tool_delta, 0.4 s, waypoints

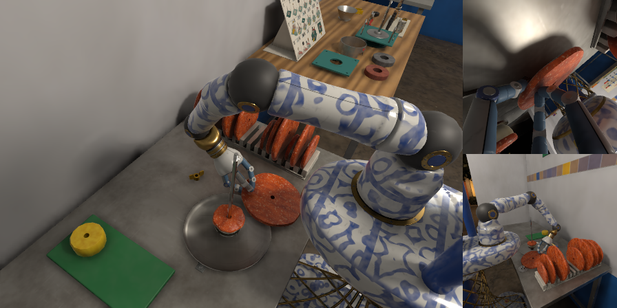R 108 719 574, 65 71 -27, 71 -70 -11, 12, tips 0 -30 146, 4 3 145, -5 2 146. Base. Camera 767, 5 71 70, 100 -7 0

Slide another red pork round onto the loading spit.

R497528479501501499511t500522490i475484477m528485475 B500500500
